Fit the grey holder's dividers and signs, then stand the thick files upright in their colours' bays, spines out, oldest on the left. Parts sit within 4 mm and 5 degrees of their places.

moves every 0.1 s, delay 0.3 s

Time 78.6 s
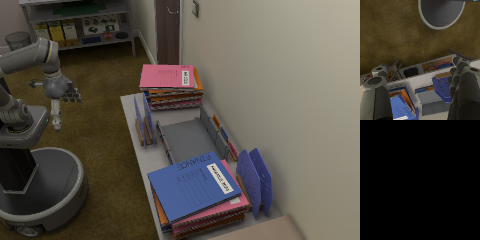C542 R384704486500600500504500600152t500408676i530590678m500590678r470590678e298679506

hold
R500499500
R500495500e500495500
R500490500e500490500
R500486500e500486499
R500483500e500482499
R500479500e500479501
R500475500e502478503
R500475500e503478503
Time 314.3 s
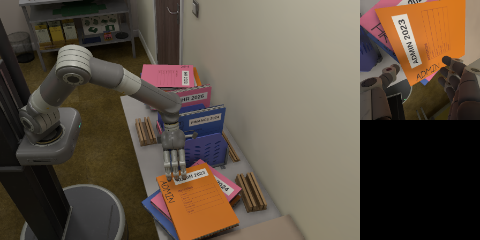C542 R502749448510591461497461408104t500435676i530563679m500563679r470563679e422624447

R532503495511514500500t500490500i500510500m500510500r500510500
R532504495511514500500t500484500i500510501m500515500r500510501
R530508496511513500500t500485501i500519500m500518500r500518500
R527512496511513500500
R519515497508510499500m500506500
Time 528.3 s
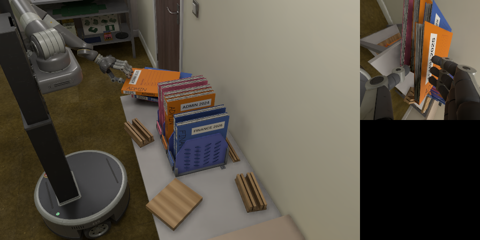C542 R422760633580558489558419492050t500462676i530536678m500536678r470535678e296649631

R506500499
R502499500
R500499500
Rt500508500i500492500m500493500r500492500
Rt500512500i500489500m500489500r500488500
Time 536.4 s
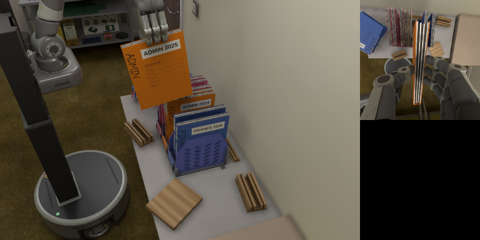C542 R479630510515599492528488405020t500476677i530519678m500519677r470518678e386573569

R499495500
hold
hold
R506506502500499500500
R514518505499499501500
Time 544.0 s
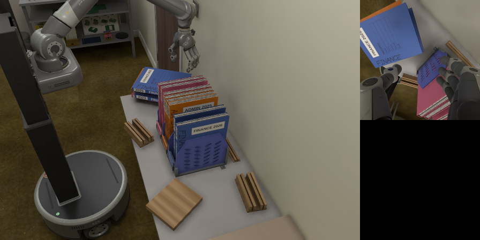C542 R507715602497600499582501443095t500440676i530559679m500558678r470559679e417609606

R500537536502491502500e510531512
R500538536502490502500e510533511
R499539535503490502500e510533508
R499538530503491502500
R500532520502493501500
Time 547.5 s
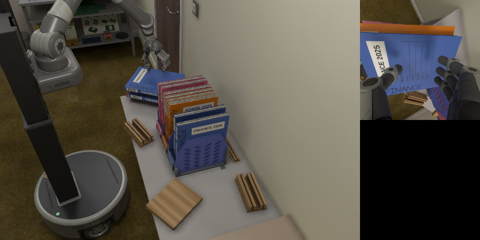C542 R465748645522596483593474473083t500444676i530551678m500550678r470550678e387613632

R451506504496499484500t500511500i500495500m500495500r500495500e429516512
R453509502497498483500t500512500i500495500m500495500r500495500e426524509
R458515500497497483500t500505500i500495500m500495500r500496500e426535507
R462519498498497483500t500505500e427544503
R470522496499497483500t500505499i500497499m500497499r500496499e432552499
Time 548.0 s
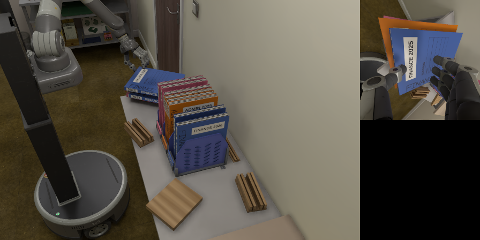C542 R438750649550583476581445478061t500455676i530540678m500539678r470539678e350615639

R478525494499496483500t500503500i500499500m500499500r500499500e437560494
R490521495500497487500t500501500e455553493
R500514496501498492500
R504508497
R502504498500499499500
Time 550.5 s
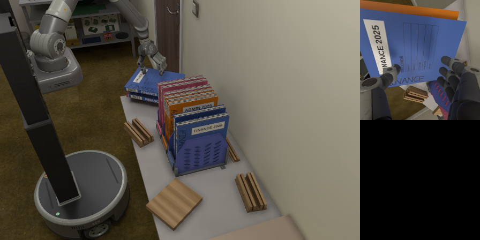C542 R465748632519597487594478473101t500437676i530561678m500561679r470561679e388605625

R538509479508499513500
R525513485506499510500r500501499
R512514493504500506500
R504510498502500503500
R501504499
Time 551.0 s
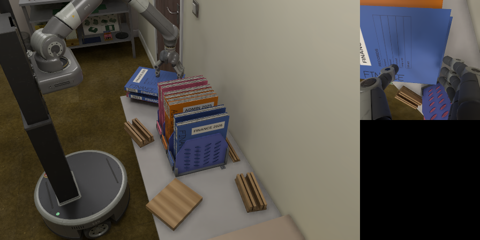C542 R488751620492600501596507472109t500433676i530565679m500565679r470565679e417615612

hold
hold
hold
R500507500
R501514500
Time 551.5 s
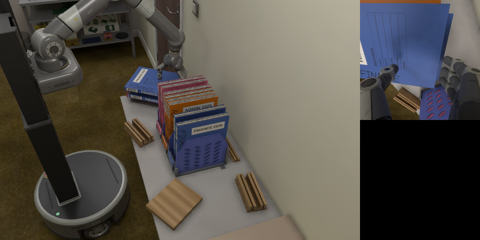C542 R490754619488599503595513472109t500433676i530565679m500565679r470565678e424621608

R501517500
R500514501
R493508503
R485502507
R478499511
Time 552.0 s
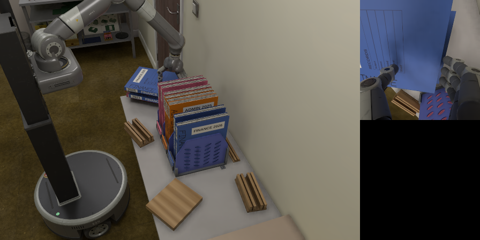C542 R490760620488599503595513472109t500433676i530565679m500565679r470565678e426624608

R472500514
R473500514i500493500m500493500r500494501
R480500511i500492500m500492500r500492501
R494499505i500491500m500492500r500492501
R506495501t500502500i500497501m500497501r500497501
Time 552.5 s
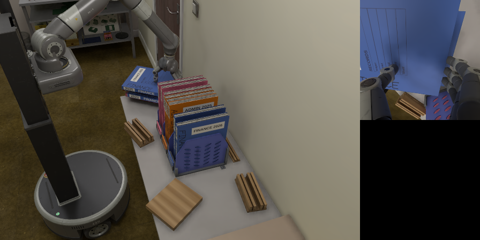C542 R482761623489599503595512472115t500433676i530571678m500571678r470571677e422622611

R508485499t500501500i500500501m500500501r500500501
R502475501499500498500t500505499m500502500r500502500
R485473511495501494500t500498500i500498500m500498500r500499500
R469477520490502490500t500504500i500494500m500495500r500495500e456471520
R460484526489501487500t500504500i500493500m500493500r500493500e452473519
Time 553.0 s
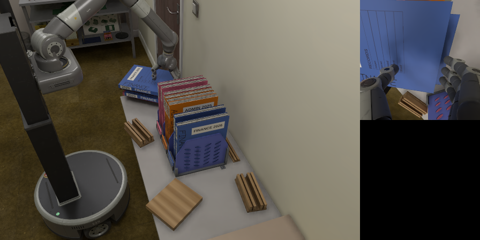C542 R481757625488599503595512472109t500434676i530567678m500567678r470566678e420620611

R457490527489501487500t500510500i500488500m500488500r500488500e451480520
R455494526490501487500i500488500m500488500r500488500e449488523
R454496527491500486500t500506500i500488500m500488500r500488500e446493524
R452499526492499486500t500505500i500488500m500489500r500489500e443499524
R452501525493499485500t500506500i500492500e440504524
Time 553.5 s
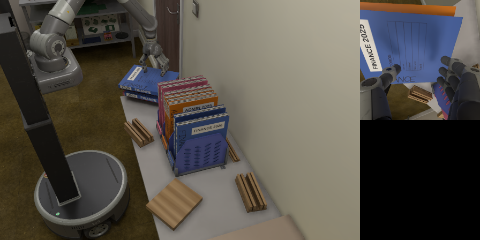C542 R463747636509599487594487469092t500441676i530557678m500557678r470557678e398606620

R452503522494499484500t500507500i500495500m500495500r500495500e438509522
R453505520494499483500t500511500i500495500m500495500r500495500e438513520
R455509516495498482500t500512500i500495500m500495500r500495500e439519518
R458512514497497482500t500511500i500495500m500495500r500495500e440524515
R461517510498497483500t500505500i500495500m500495500r500495500
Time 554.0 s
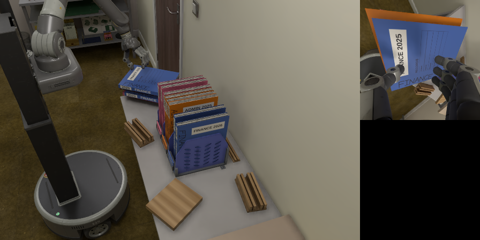C542 R437748649537589475587457474071t500449676i530544678m500544678r470544678e367605632

R465521508499497483500i500498500m500499500r500498500
R473523505500497483500t500507498i500496499m500496499r500496499
R482524501500496483500t500503500i500498500m500498500r500498500
R493520499500496487500t500505499i500497500m500498500r500497500
R500514498500498493500t500499500i500500501r500499500
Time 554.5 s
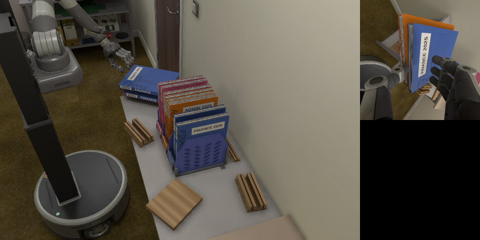C542 R416756655565571474569430481055t500460676i530537678m500538678r470538678e331622639

R503508498500499497500t500499500
Ri500501500r500501500
hold
hold
hold
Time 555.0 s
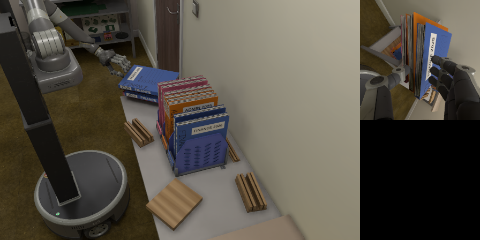C542 R414764655578559477556419484049t500463675i530536679m500536678r470535678e312642640

hold
hold
R505504496
R511508493
R514506492500499500500
R515503492500498500500
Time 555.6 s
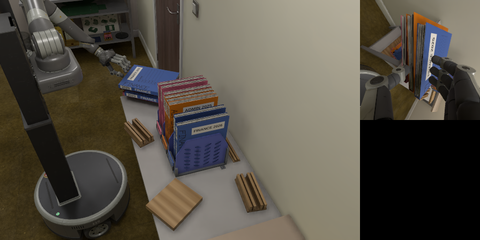C542 R414764655578559477557419484050t500463676i530536678m500536678r470536678e312642640

R515501491500497500500
R518500488500497499500
R522501486500498499500t500500501
R523501486500498499500
R521501488500497499500t500501501
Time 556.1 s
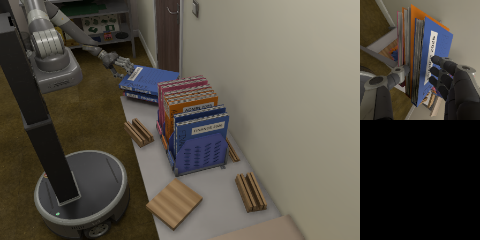C542 R420766651578559480558420485051t500461675i530536678m500536678r470536678e312646641

R520500488499497498500
R519500489499497498500
R517500490500498499500
R507501495500499499500t500501501
R498501499
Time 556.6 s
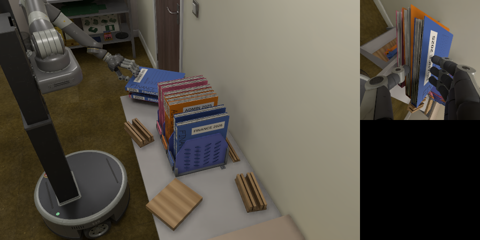C542 R430766646579559484558420488051t500462675i530536678m500536678r470536678e312650641

R496501500
hold
hold
hold
R488498502t500500499
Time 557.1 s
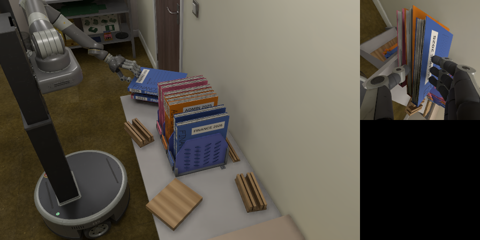C542 R431766644580559486558419489050t500462676i530536678m500536678r470536678e311653641

R476495505499499501500e495481494
R478488505496498507500e513460498
R489481505493496513500
R500476503492495515500
R507472501492495515500
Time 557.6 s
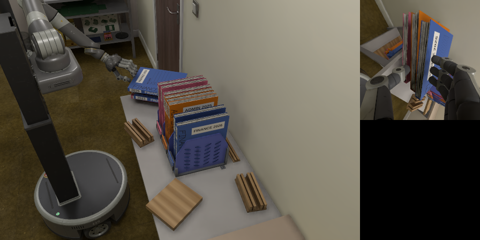C542 R424765645579560486559420491050t500462676i530536678m500536678r470536678e309649640

R511470499492494516500
R514471496493493516500
R517472494495491516500
R518472491496491515500
R518475490498491513500
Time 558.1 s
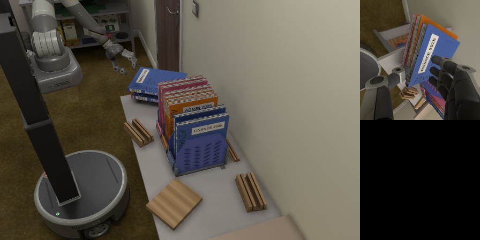C542 R426751646561577483579440510050t500462676i530536678m500536678r470536678e334616637

R517478489499491512500
R517480488499490512500
R517482487500490511500
R517484486500490510500e530483465
R517485485501489510500e525486467
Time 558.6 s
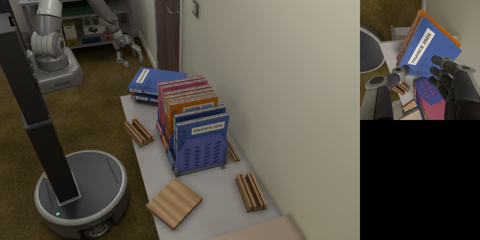C542 R434737641542590488588462528050t500462676i530536678m500536678r470536678e365591619

R518486484502489510500e525487465
R519488482504488509500e524490465
R518491481505487508500e522492467
R516495481505487507500e521495469
R515498482505488506500e521498471
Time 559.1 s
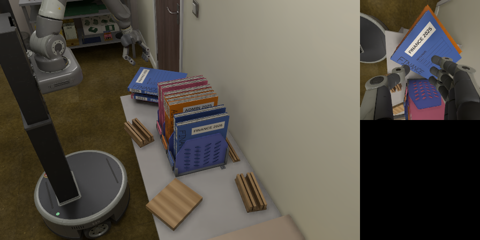C542 R444729633526596497586478546050t500462676i530536678m500536678r470536678e382582599

R516500482506488505500e522500471
R515503482507488503500e522501472
R513507481508488502500e523503471
R512509481508489501500e524505470
R511510481508489500500e524507468
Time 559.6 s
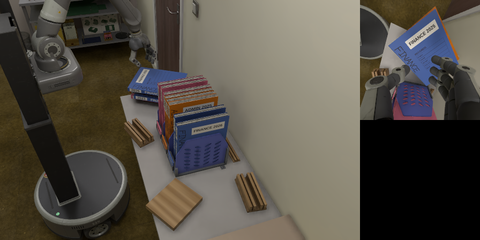C542 R453727624514598512575481564050t500462676i530536678m500536678r470536678e394579582

R510512482508490500500e525510465
R508513482508490499500e525513462
R507514483508491498500e524515458
R506515484509491498500e524518453
R506515484510492497500e523522449
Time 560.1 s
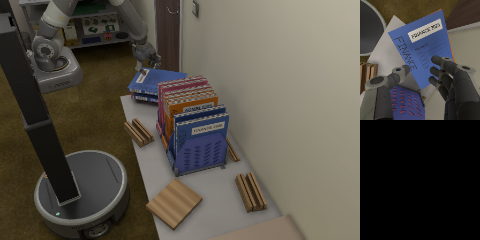C542 R459732614509595529561472574050t500462676i530536678m500536678r470536678e407583565

R505516484510492496500e520526443
R503516485510493495500e518531439
R503517487511493494500e514538435
R502518487511493493500
R501519487511494493500
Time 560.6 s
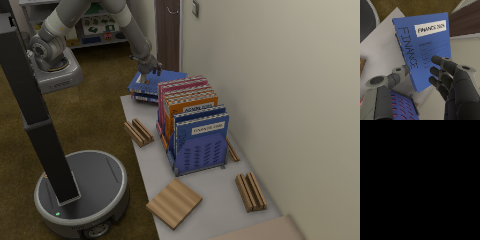C542 R462741606508588546546456577050t500462676i530536678m500536678r470536678e420594540

R500520489512495492500
R499521491512495491500
R498522494511495491500
R496524497511496491500
R497523501510497491500
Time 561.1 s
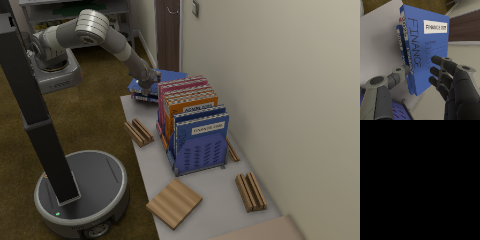C542 R463751600513575565530435570050t500462676i530536678m500536678r470536678e424619503

R499518504508498493500
R500512506505499496500
R500507504502499498500
hold
hold
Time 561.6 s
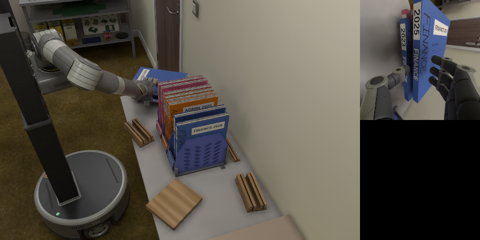C542 R462762600519560578514420558050t500462676i530536678m500536678r470536678e416654480

R500500500
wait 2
R502506509
R505511517
R506508519
R504503517
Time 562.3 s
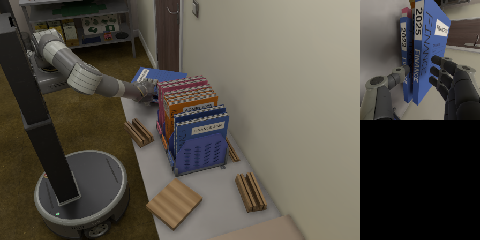C542 R462763600519559579513419557050t500462676i530536678m500536678r470536678e415658479

R502500509
R501500503
hold
Rt500499500i500495500m500496500r500496500
Ri500488500m500488500r500488500
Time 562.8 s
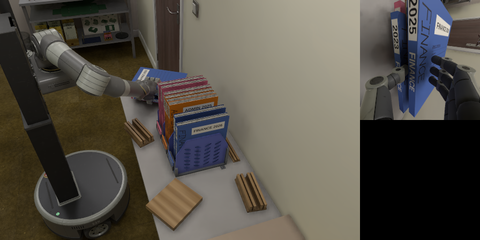C542 R464766609518559579513419557050t500462676i530536678m500536678r470536678e421663484

Ri500488500r500488500
Ri500487500m500488500r500488500
Rt500502500i500501500m500501500r500501500
Rt500506499i500501499m500502499r500502499
Rt500512498i500499498m500500499r500500499
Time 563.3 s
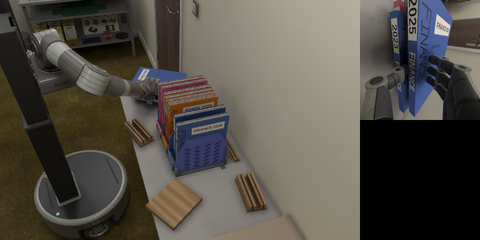C542 R464766609519559579513419557042t500461676i530527678m500527678r470527678e421663484

Rt500514497i500496498m500496498r500496498
hold
Rt500514497i500494499m500495499r500495499
hold
Ri500493498m500495499r500495499
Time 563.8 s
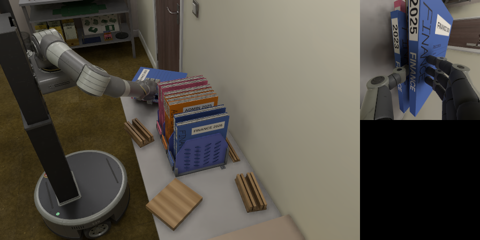C542 R464767609519559579513419557035t500466675i530523677m500524677r470524677e421664484

Ri500493498
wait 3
R500486501497500501500
R500472502494500502500
R500465505491500502500
R501461506490500502500t500514496i500493498m500494499r500494499
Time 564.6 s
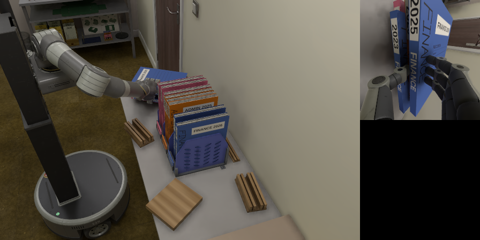C542 R464767609519558579513419557033t500467675i530523677m500523677r470523677e421664484

R501460506491500502500i500493498
R501463507491499502500i500493498m500494499r500494499
R501464507491499502500t500512496i500492498m500494498r500493498
R503464509491500502500m500494498
R503464511491500502500t500512496
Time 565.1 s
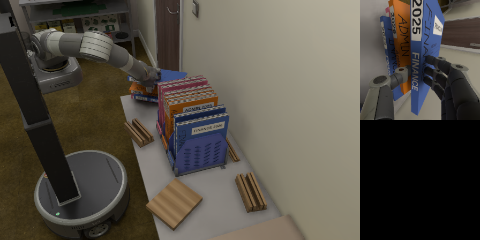C542 R465749612517570570516428568027t500470675i530520677m500521677r470521677e426631498

R503464512490500502500m500495499e480446556
R503462515489500503500t500512497e475452558
R504460518488500503500t500512497i500494498m500495499r500495499e470457563
R505462521487499503500e471467560
R505469520486499503500t500512496i500493498m500494498r500494498e478479551
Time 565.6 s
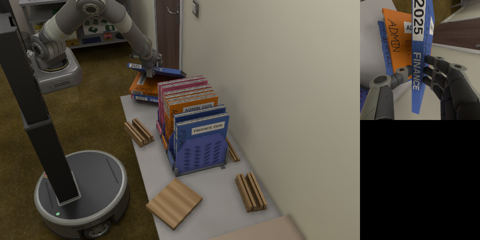C542 R466730617514581557518442579023t500472675i530518677m500518677r470518677e420598527

R504474518486500503500i500492498m500493498r500493498e486488541
R499475519488499502500e488492533
R491474522490496501500e487493527
R486477524495495501500i500491497e489495517
R485483525501495500500t500511497m500492497r500492497e493497507
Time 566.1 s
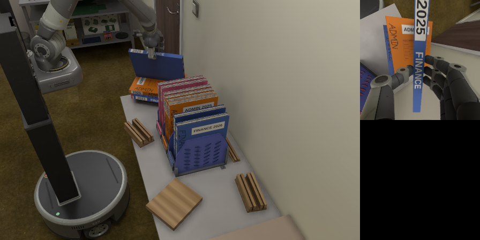C542 R468713628508594535521465591021t500474675i530517678m500518677r470518677e407582556

R488490520505495499500e497499500
R492492514505497499500e498499497
R495493507504499499500t500514496e499500497
Re499499498
hold
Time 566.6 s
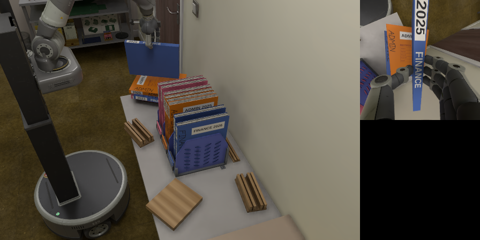C542 R462704640504596528513471595021t500472675i530516678m500517678r470517678e403580564

R500497499501499500500
hold
R500496499501500500500
R499497499
R499501493505500499500
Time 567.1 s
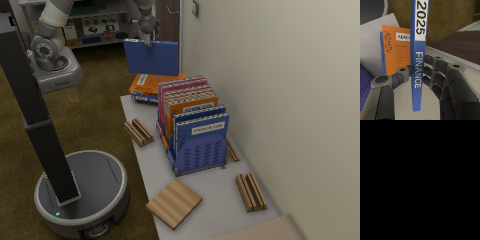C542 R461704643504595531512468594021t500473676i530516678m500517678r470517678e403580563

R498506484509500499500
R497510477512500499500e504503471
R497512475514500499500e507506465
R497513475514500498500e511511457
R497513475514500498500e515517449
